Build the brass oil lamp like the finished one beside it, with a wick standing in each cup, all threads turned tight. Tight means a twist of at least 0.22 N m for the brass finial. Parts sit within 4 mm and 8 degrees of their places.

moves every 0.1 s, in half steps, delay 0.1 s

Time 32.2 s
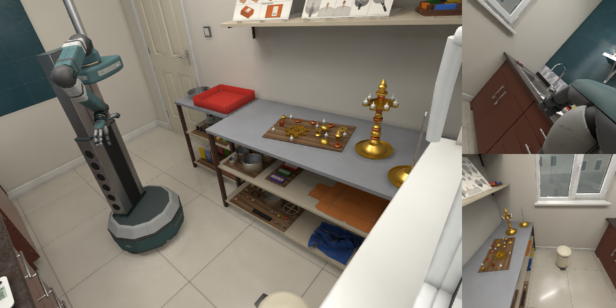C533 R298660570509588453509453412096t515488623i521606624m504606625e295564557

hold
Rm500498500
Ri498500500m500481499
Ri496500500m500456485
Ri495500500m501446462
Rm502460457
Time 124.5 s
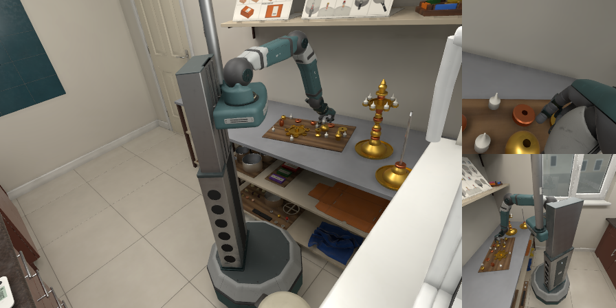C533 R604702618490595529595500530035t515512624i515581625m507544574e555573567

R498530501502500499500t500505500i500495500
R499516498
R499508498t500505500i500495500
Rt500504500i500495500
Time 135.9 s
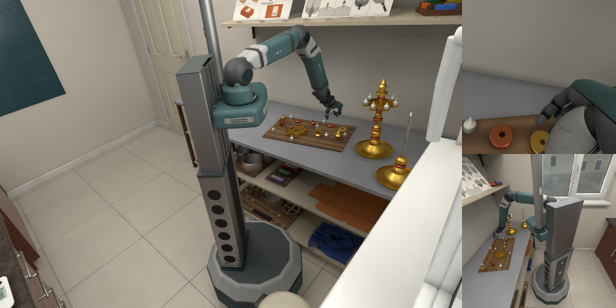C533 R613689619491595529596500527030t515515624i515578625m506543574e556565565

R503498510
hold
R500500500
hold
R501508504
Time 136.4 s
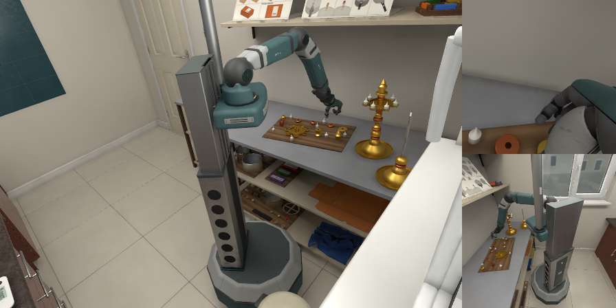C533 R614689622492595530596500528030t515515624i515578625m506543574e555566565

R503518510500498500500
R506536518
R509552528500498500500
R509560528500498500500
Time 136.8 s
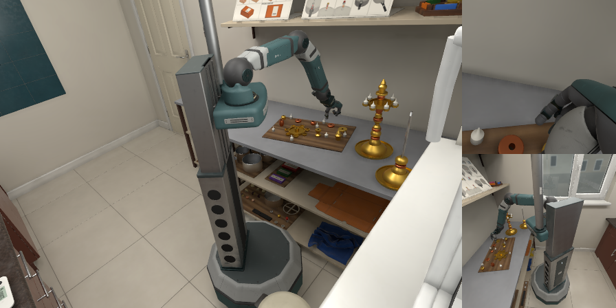C533 R615695625491595530596500529030t515515624i515578625m506543574e555575567

R506560518500498500500
R503550508
R501536502t500501500i500499500
R500522500t500505500i500495500
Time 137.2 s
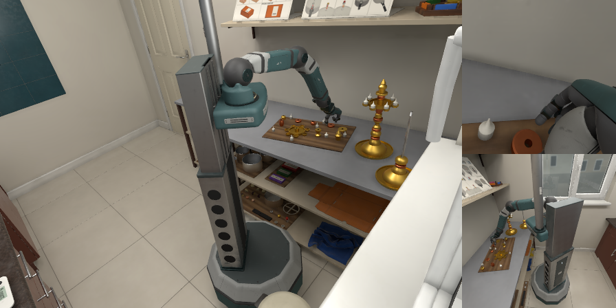C533 R616707628490595529595501530030t515515624i515578625m506544574e554588567

R500510500
R500502500t500505500i500495500
Rt500504500i500495500
Rt500501500i500501500
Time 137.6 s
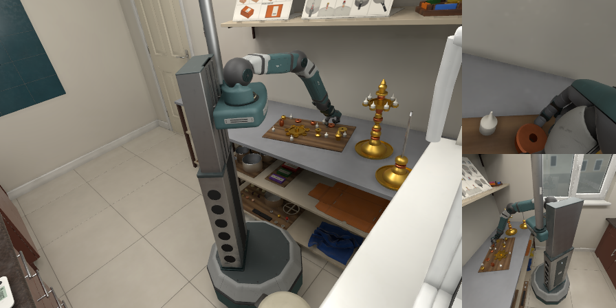C533 R616709628490595529595500530024t515519625i515573625m506543574e554589567

Rt500503499i500497499
Rt501507499i501493499m500500497
R502496499t501509499i501491499
R500488500t500506499i500494499m500500497
R500470500t500503500i500497500m500500497
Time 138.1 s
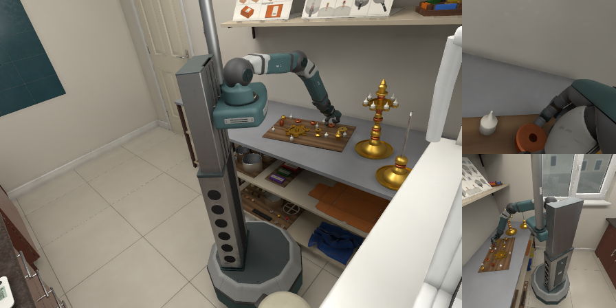C533 R616708628490595529595500530022t515521624i515572625m506544572e554588567

R500450497m500500497
R499432481500502500500m500500497
R493422460500504500500t500505499i500495499
R490426436500508500500t500506499i501494499m500500498
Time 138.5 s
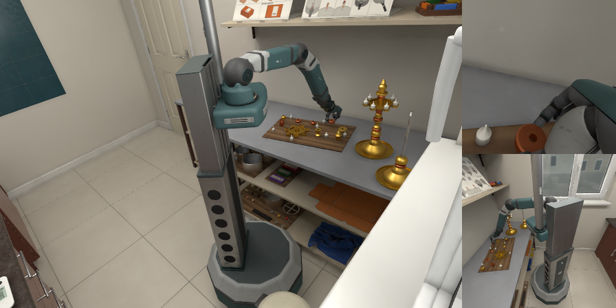C533 R616697626491595530596500529023t515520625i515572626m507544568e555572566

R489438414500510500500t500507499m500501498
R486448401498512501500i501493499m500501498
R486452396498514501500t501508498i501492498m500501497
R486454396500516500500t501509498i501491498
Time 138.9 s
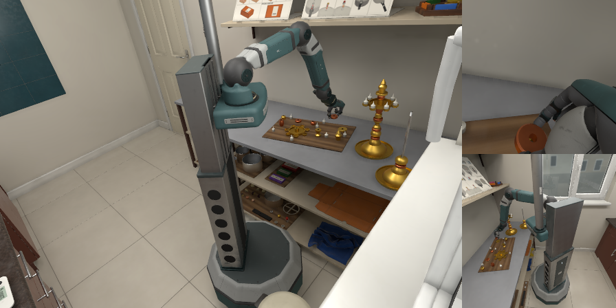C533 R613682604494595531598499520023t515521624i515572625m507545565e558554558

R486454396500516500500t501510498i501490498m500500498
R486452396498516501500
R486452393498516501500
R489452394498518501500
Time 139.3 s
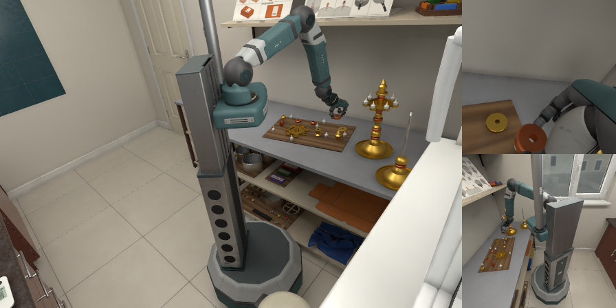C533 R611673585498595531600499510022t515521624i515571625m507545563e558540548

R495452395500520503500
R499452394500522503500
R505450395500522500500
R512448394500522500500
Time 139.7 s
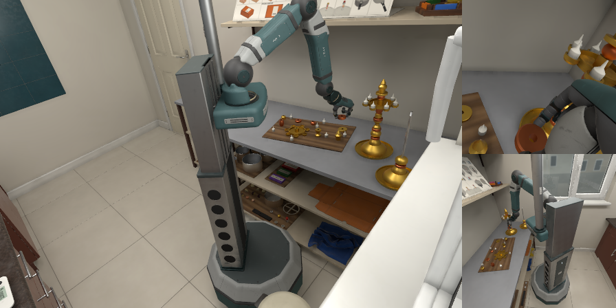C533 R610663563502595531600500495022t515521624i515571625m507545563e556528535

R517448395498522501500
R524448398498522501500
R530448399498522501500
R536448401500522500500
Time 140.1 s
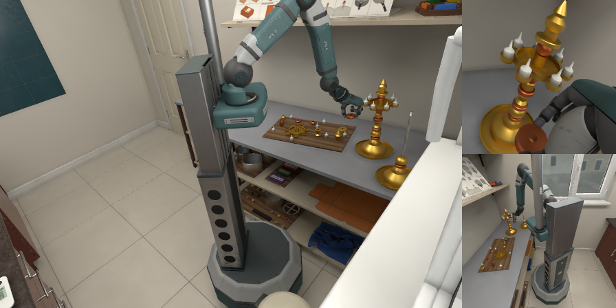C533 R614652542507595531598500478022t515521624i515571625m507545563e551519522

R540448403500522500500
R543448404500520500500
R542448405497518500500
R543448404499518498500
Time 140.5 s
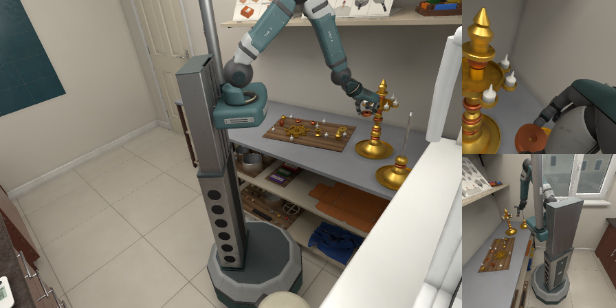C533 R623641522511595529593500463022t515521624i515571625m507545563e547514513

R542448405500518500500
R541450410500518500500
R538454417500516500500
R530462433500512500500
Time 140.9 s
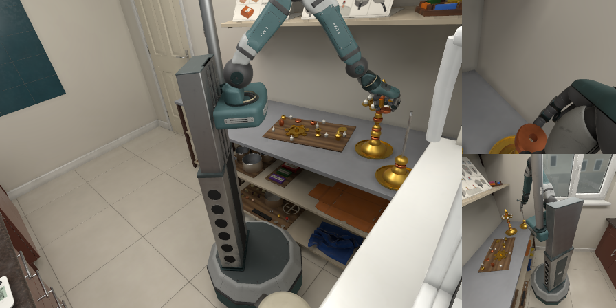C533 R633630504515595527587500451022t515521624i515571625m507545563e544511506

R519474451499508498500
R510486470
hold
hold
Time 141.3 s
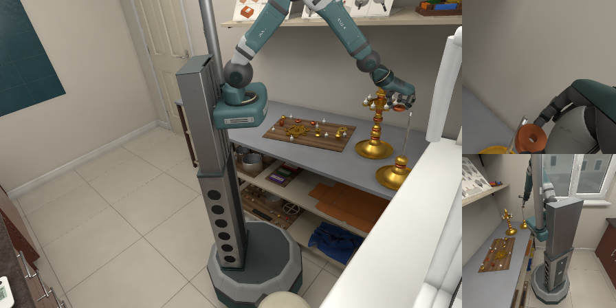C533 R637625495517595526585499447022t515521624i515571625m507545563e543511503

Rt502510499
hold
R502500499
R512500499
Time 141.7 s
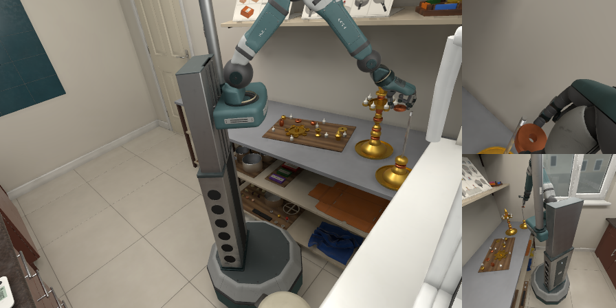C533 R637625495517595526585499447022t515521624i515571625m507545563e543511503

R524502499
R539504496
R546506496
R542504496
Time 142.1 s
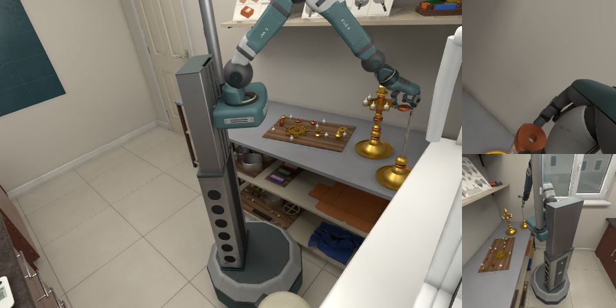C533 R644626494517595526585500447022t516521625i515571625m507545563e548515503

R529504499
R514504499500500500500
R503506500
R499510498
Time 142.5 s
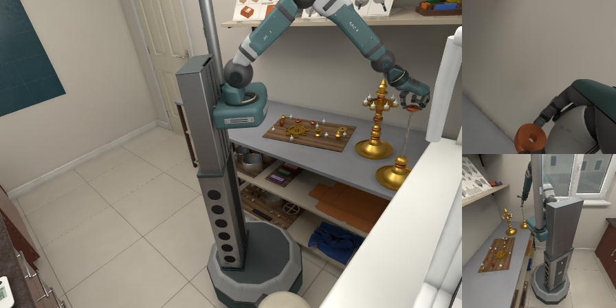C533 R649627494517595527585500447022t516521625i515571625m507545563e550518503

R499512498
R500510500
R500510500
hold
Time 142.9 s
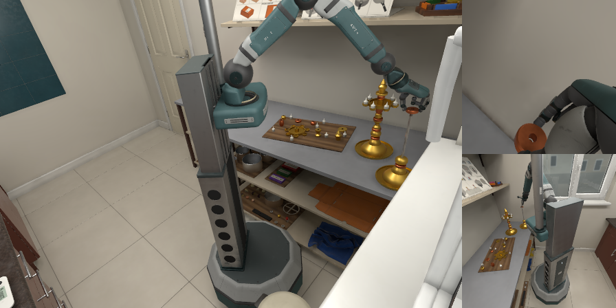C533 R648629494517595527585500447022t516521625i515571625m507545563e551519502

hold
hold
R498512501
R500526500
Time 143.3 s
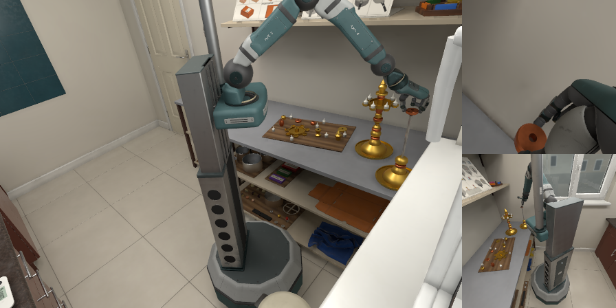C533 R648630494517595526585500447022t516521625i515571625m507545563e552520502

R500548500
R500566500
R500582500
R500592500
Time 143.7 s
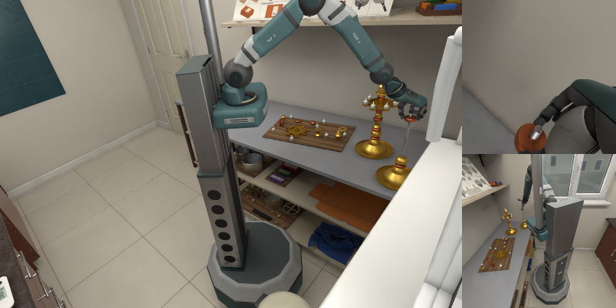C533 R648642494516595527585500447022t516521625i515571625m507545563e558527501

R500598500t501509498i501491498
R500598500t501510498i501490498
R499596498
R499590498
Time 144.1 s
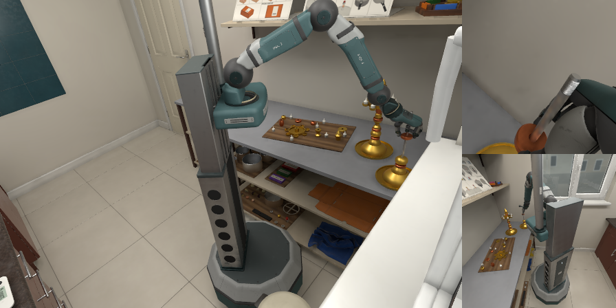C533 R648663494516595527585500447022t516521624i515571625m507545563e566542500

R499576498t500509499i500492499
R500558500i501491498
R500540500t500510498i501490498
R499526498t501506499i501493499
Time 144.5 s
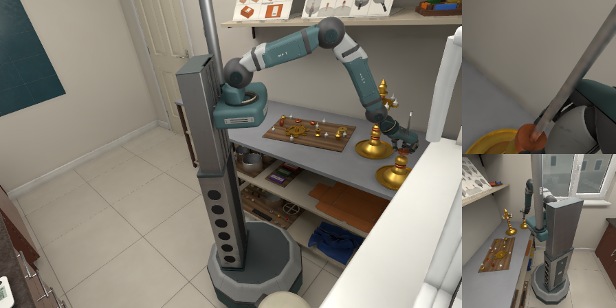C533 R649678494516595527585500447022t515521625i515571625m507545563e570554499

R499514498t500502500i500498500
R500504500t500499500i500502500
Rt500497500i500503500
Rt500495500i500505500
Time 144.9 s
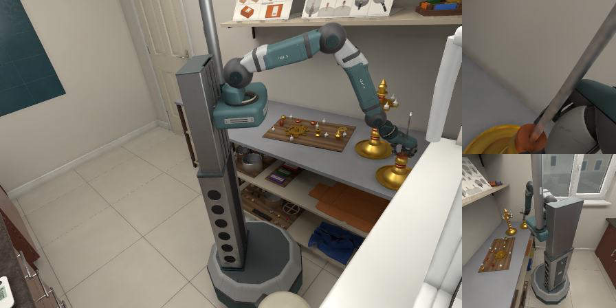C533 R648681494517595527585500447025t515519625i515573625m507545563e571555499

Rt500494500i500506500m500499505
Rt500496500m500498507
Ri500502500m500499507
R497498492m500500506
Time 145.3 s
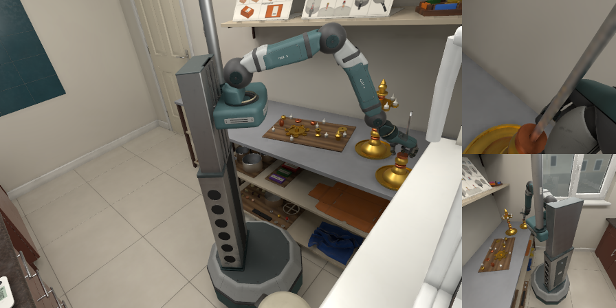C533 R648681494517595527585500447032t515514625i515579625m507543569e571555499

R490496483500502500500
R479492468500506500500
R468490454500510500500t500501500m500500501
R462488458500508500500
